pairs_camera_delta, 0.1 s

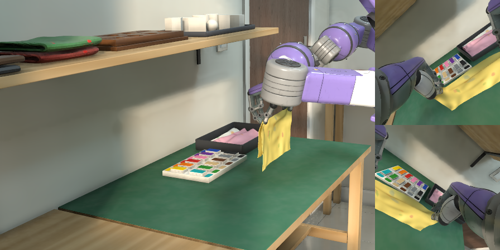R 315 -59 1788, -5 96 28, -85 -19 49, 0, tips 15 31 124, 23 45 124, 6 44 124, -10 43 56. L 216 -18 1627, -5 96 28, 85 19 -48, 0, tips 15 -34 123, 23 -45 124, 6 -44 124, -10 -43 56. Base. Camera 544, -3 -97 -23

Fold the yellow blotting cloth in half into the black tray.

R: position x=+0 y=+0 z=+0 thumb thumb_x=+6 thumb_y=+42 thumb_z=-22 index index_x=-7 index_y=-17 index_z=-10 middle middle_x=-3 middle_y=-18 middle_z=-13 ring ring_x=+0 ring_y=-1 ring_z=+1 | L: position x=+0 y=+0 z=+0 rotation rx=+0.0 ry=+0.0 rz=+0.1 thumb thumb_x=+6 thumb_y=-40 thumb_z=-22 index index_x=-7 index_y=+18 index_z=-10 middle middle_x=-3 middle_y=+17 middle_z=-12 ring ring_x=+0 ring_y=+1 ring_z=+1 | base forward=+0 left=-33 turn_left=+0.0
